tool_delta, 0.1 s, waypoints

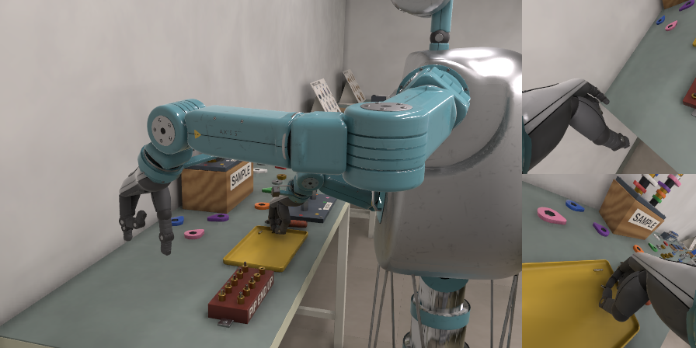R 43 509 1337, -13 99 -5, -36 0 93, 0, tips 18 37 106, 19 53 108, 6 44 66. L -182 311 791, 0 100 0, 79 0 -61, 51, tips 15 -1 125, 15 -92 125, 6 -44 74. Base. Camera 517, 0 25 97, 100 0 0

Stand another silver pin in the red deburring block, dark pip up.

R501500492500500499500t500501500i500498499m500501500 L500500500500500500499t500500500m500500500 B500500500
